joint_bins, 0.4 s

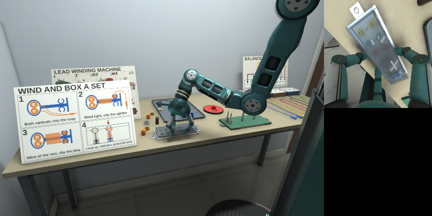R joints 0 3 108 37 -94 116, 418 60 32, 2 -2 -100, -32 -95 1, 61, tips 0 -33 150, 45 26 152, -27 15 149. Torso joints 707. Base. Camera 159 766 468, 40 -83 -40, -90 -44 1

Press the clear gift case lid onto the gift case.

127 128 129 128 128 129 178 128 99 131 159 146 134 97 145 133 128 128 128 128
